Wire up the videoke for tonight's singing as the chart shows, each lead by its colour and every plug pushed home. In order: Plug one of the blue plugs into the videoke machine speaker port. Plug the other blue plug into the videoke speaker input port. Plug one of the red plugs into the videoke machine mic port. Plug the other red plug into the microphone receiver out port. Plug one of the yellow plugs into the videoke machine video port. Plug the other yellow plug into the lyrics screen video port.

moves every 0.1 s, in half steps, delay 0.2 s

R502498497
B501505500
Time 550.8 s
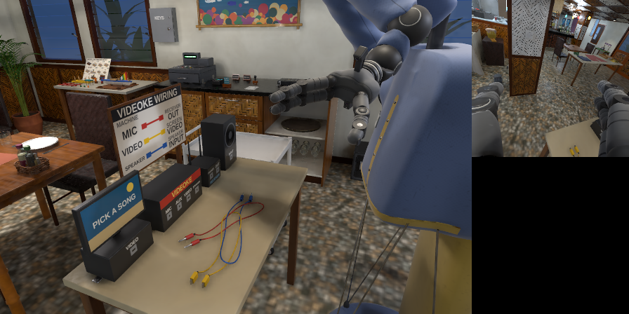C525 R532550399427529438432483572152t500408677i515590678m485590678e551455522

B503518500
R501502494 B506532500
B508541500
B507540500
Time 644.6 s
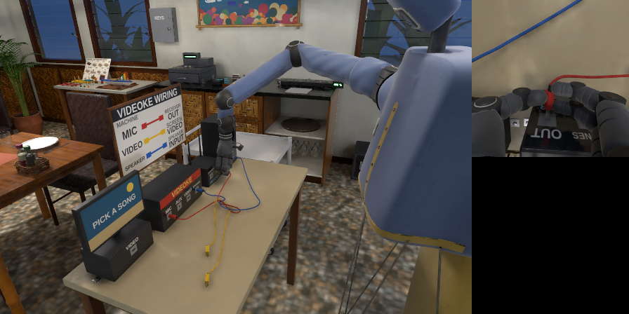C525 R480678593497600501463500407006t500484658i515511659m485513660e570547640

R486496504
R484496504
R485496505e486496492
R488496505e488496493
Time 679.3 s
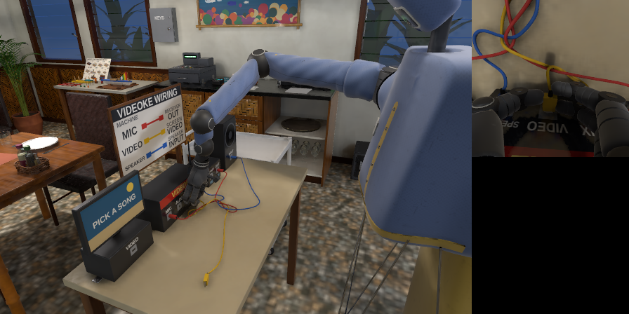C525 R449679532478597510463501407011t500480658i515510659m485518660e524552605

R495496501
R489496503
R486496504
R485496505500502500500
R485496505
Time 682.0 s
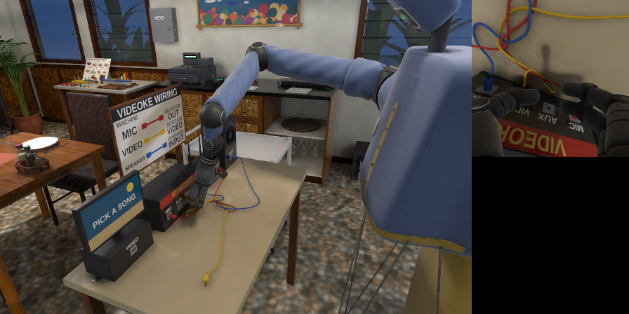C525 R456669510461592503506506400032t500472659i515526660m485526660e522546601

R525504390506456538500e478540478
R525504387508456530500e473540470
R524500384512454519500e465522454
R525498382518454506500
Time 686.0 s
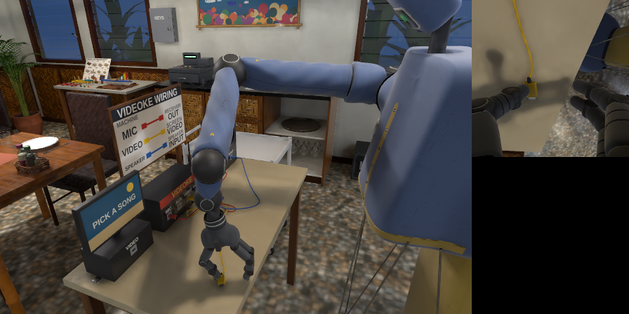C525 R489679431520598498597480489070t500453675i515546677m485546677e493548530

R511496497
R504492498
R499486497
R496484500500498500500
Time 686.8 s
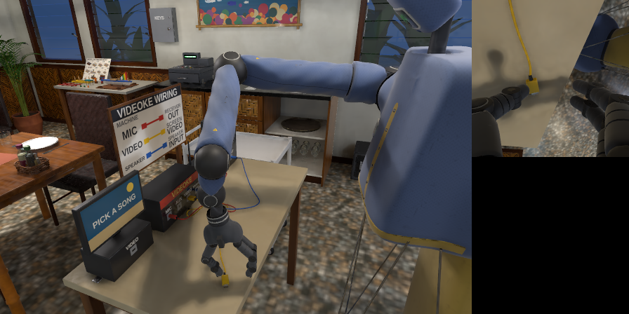C525 R487676432515599498599485494070t500453675i515546677m485546677e493545530

R467506509498484520500
R468504507496486519500
R482502503497492512500
R495500501
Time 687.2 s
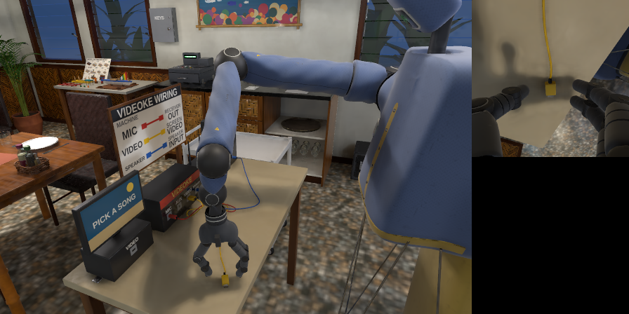C525 R479678433502600496600498505070t500453675i515546677m485546677e494542532

R501498498
hold
Rt500504495i500496494m500496494
R511498497502496501500t500508489i500488483m500488483
R518498497503494499500t500511484i500488484m500489484
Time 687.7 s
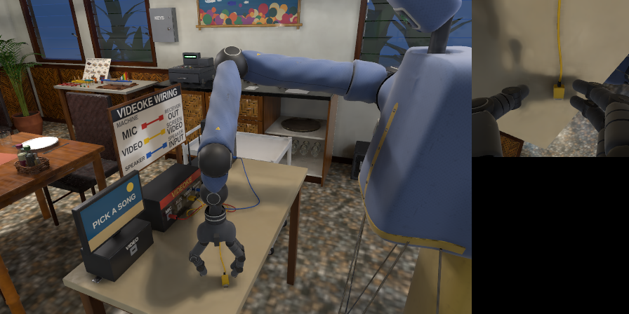C525 R478678434500600496600500506068t500454674i515545676m485544676e494542532

R523498497503492499500t500510488i500490490m500490490
R520498498502492501500i500492497m500492497e500492488
R513500498502494501500t500504498m500494499
Rt500503500i500496500m500496500
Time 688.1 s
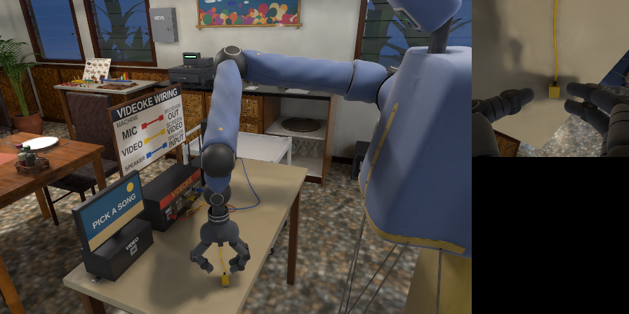C525 R482678434500600498599500512040t500468659i515530660m485530660e494540530

R504508498t500497503i500499500m500499500
R501514498t500504500i500499500m500499500
R501520498
R501520498
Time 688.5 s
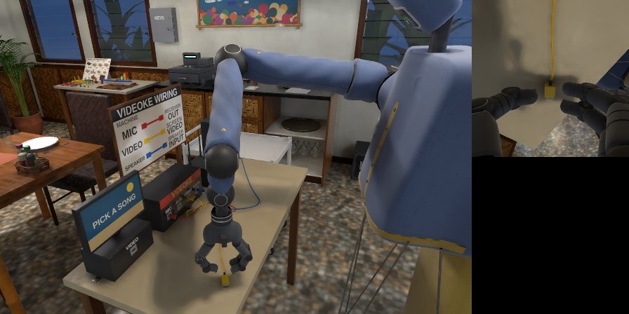C525 R483680433500600498599500513036t500468660i515527660m485527660e493541529

R501518498
R501518498
R503518499
R503520499
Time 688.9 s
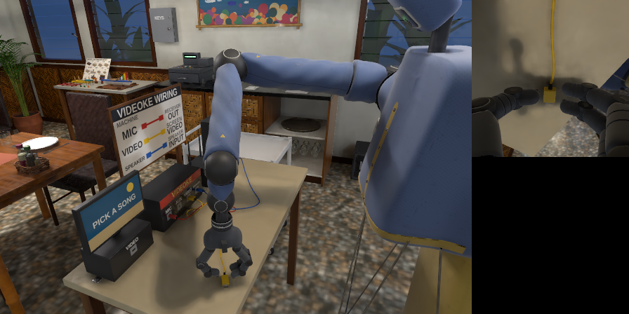C525 R483685433500600498599500513031t500473658i515526660m485526660e493545529

R501520498
R501518498
R500510500
hold
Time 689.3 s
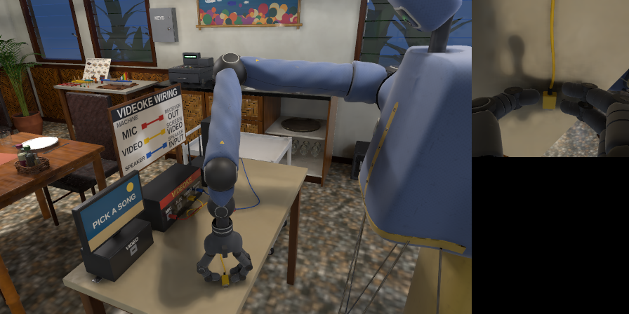C525 R483689433500600498599500513031t500473658i515526660m485526660e492548528

Rm500499500
Rt500502499i500498500m500498499
Rt500504498i500497499m500496499
Rt500506498i500495499m500495499
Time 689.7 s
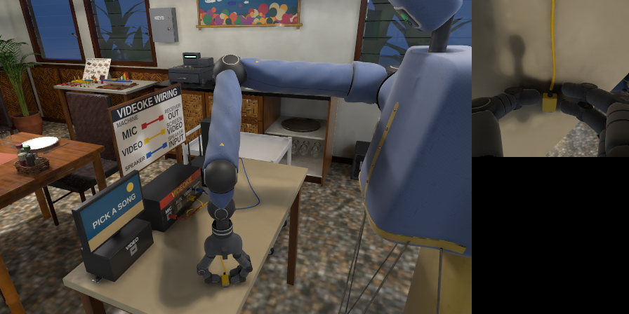C525 R483689433500600498599500513030t500473658i515526659m485525659e492548528

R501500498i500495499m500495499
R503492499t500504499i500496500m500496499
R503484499t500503499i500496500m500497499
R501474498t500503499i500497500m500497499
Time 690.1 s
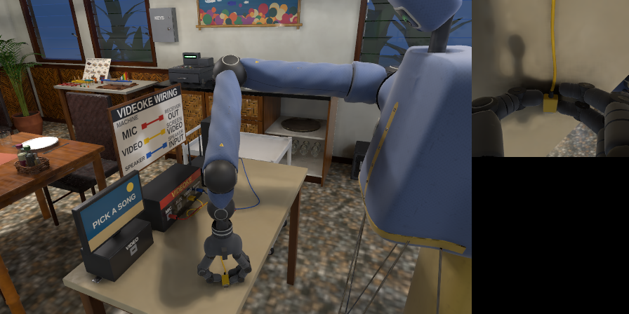C525 R483689434500600498599500513018t500479656i515520658m485520658e492548528

R501466498t500503500i500497500m500496500
R501460498t500504500i500497500
R502460497i500497500m500496500e504472500
R502474497t500504499i500496499m500495499
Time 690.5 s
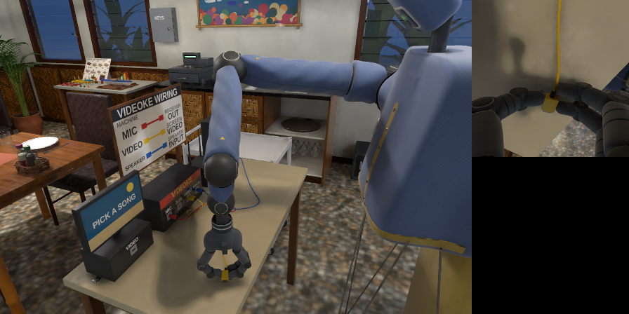C525 R483682434500600498599500513014t500481656i515518658m485519659e493544530

Rt500505499i500496499
Ri500496499m500494498
Ri500496499
Rt500505498
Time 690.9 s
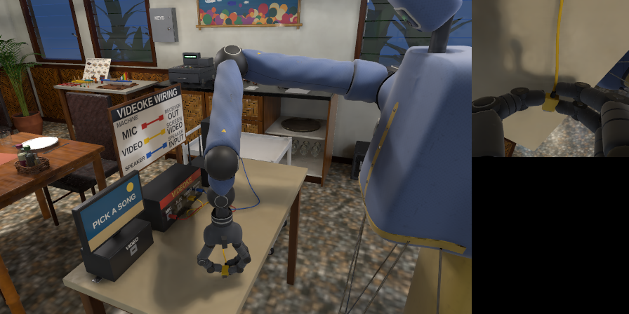C525 R483680433500600498599500513013t500482657i515516659m485518659e493541530

Ri500496499m500494498
hold
Rt500506498m500493498
Ri500495498
Rm500493497
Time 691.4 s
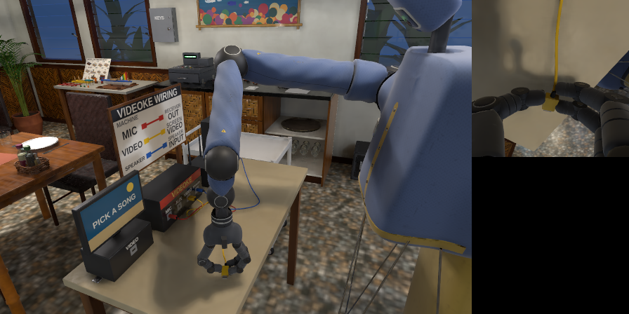C525 R483680433500600498599500513012t500482657i515516659m485518660e493541530

hold
hold
Rt500506497
hold
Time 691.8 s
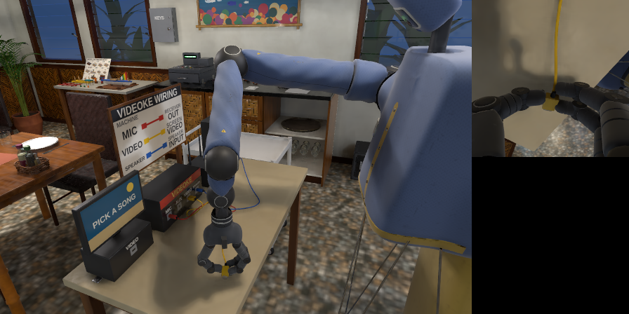C525 R483680433500600498599500513012t500482658i515515659m485518660e493541530

hold
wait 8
R500494500500502500500
R495478501502512501500
R486460504500524504500
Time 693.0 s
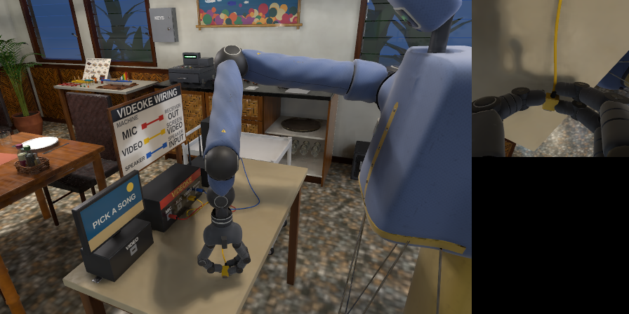C525 R483680433500600498599500513011t500483657i515516659m485517660e494541530

R473458507494540515500
R460468513488550528500
R456480516478552538500
R457488514469546545500e511518576
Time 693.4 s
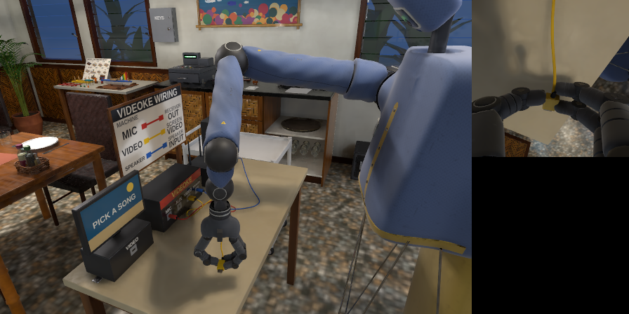C525 R478673435492600496599508490011t500483657i515516659m485517660e495538536

R456494516464544546500
R453496517459544543500
R445498519455546534500
R438500519454548524500e518578585
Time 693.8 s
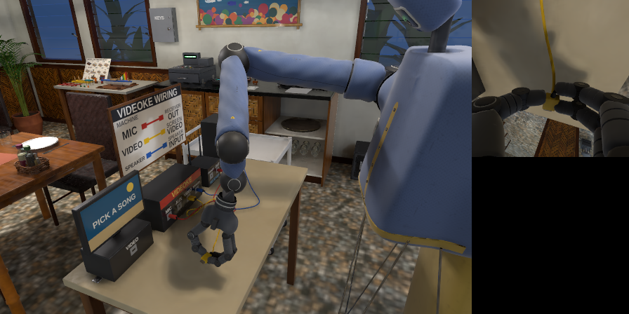C525 R465670439455587481580530448011t500483657i515515659m485517660e497545552

R431504520461552507500
R424506518469556489500
R425506514481558473500
R430506512495558465500e477502433
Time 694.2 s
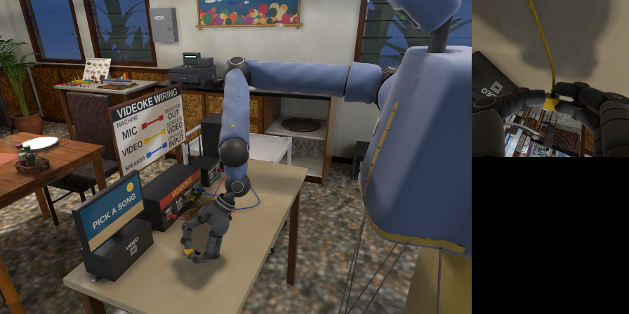C525 R450671443442579478551514415011t500483657i515515659m485518660e499558563

R435506508506560462500
R437508509513562466500e469492375
R437516512509564477500e475480376
R435518515503564490500e484472393
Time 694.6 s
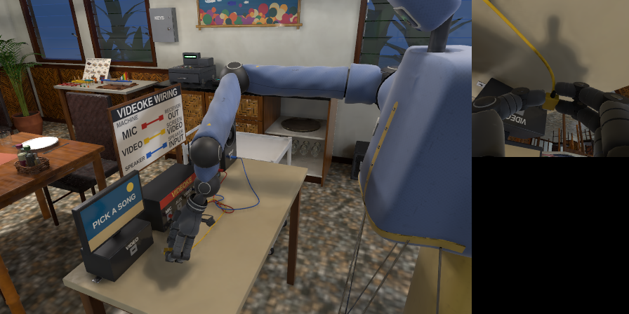C525 R436673447460592501512506401012t500482658i515515659m485518660e494558545

R438520519500548500500e491482428
R447518520497528505500e496500467
R470512512497512505500e498512492
R493504505
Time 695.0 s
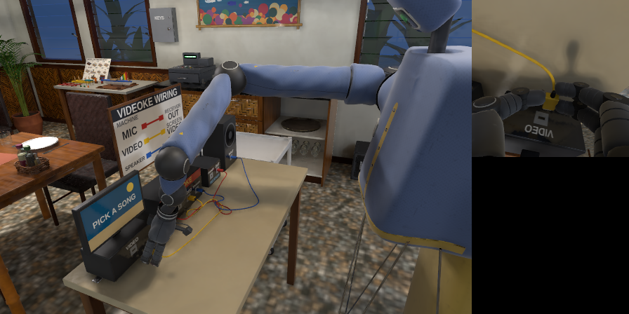C525 R424678451466593514479506403012t500482658i515515659m485518660e492554530

hold
hold
hold
hold
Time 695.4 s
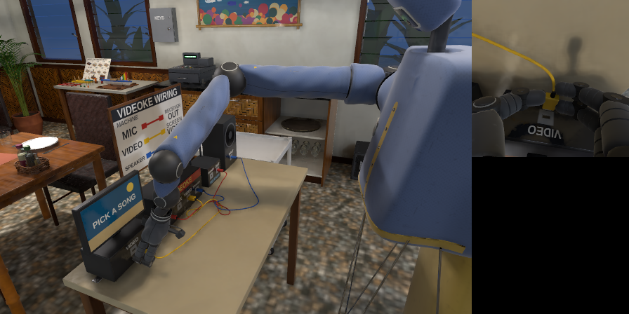C525 R421679452465593513475505403012t500482658i515515659m485518660e492554530

R491500499
R483500502499500502500
R480500502498500503500
R482498503
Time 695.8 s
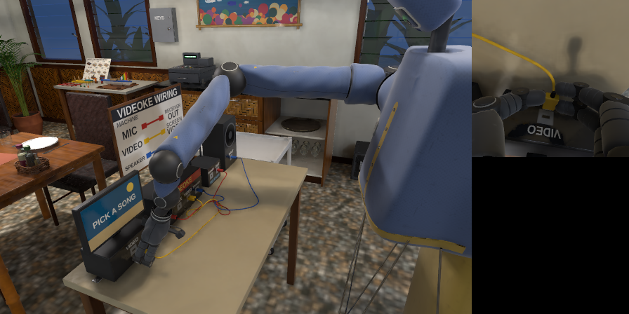C525 R419679452465593513476505403012t500482658i515515659m485518660e492555530

R485498505499500502500
R488498505498500503500
R491498504
R492496502
